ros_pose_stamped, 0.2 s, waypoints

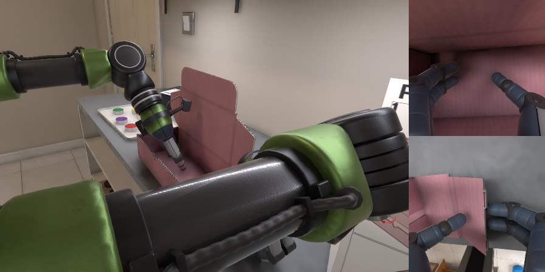R 509 -160 16, 10 21 -97, -4 -97 -22, 27, tips 0 -23 129, 12 22 130, -12 22 130. L 533 93 23, 42 -1 -91, -21 -97 -9, 48, tips 0 30 145, 12 -34 146, -12 -35 147. Base. Camera 277 -333 313, 56 71 -42, 80 -60 5
right_pose: {position: {x: 0.5089, y: -0.1597, z: 0.0157}, orientation: {x: -0.993, y: 0.025, z: -0.046, w: 0.109}}
right_gripper: {position: 0.0270}
right_thumb: {thumb_x: 0.0000, thumb_y: -0.0225, thumb_z: 0.1293}
right_index: {index_x: 0.0115, index_y: 0.0216, index_z: 0.1303}
right_middle: {middle_x: -0.0115, middle_y: 0.0215, middle_z: 0.1302}
left_pose: {position: {x: 0.5328, y: 0.0933, z: 0.0226}, orientation: {x: -0.969, y: 0.115, z: -0.217, w: 0.021}}
left_gripper: {position: 0.0478}
left_thumb: {thumb_x: 0.0000, thumb_y: 0.0304, thumb_z: 0.1450}
left_index: {index_x: 0.0115, index_y: -0.0343, index_z: 0.1462}
left_middle: {middle_x: -0.0115, middle_y: -0.0346, middle_z: 0.1467}
base: {forward: 0.0000, left: 0.0000, turn_left: 0.000}

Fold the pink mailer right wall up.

right_pose: {position: {x: 0.5112, y: -0.1513, z: 0.0181}, orientation: {x: -0.992, y: 0.025, z: -0.081, w: 0.098}}
right_gripper: {position: 0.0181}
right_thumb: {thumb_x: 0.0000, thumb_y: -0.0175, thumb_z: 0.1293}
right_index: {index_x: 0.0115, index_y: 0.0166, index_z: 0.1303}
right_middle: {middle_x: -0.0115, middle_y: 0.0166, middle_z: 0.1302}
left_pose: {position: {x: 0.5312, y: 0.0954, z: 0.0116}, orientation: {x: -0.970, y: 0.117, z: -0.211, w: 0.033}}
left_gripper: {position: 0.0554}
left_thumb: {thumb_x: 0.0000, thumb_y: 0.0384, thumb_z: 0.1470}
left_index: {index_x: 0.0115, index_y: -0.0345, index_z: 0.1461}
left_middle: {middle_x: -0.0115, middle_y: -0.0340, middle_z: 0.1467}
base: {forward: 0.0000, left: -0.0001, turn_left: 0.000}
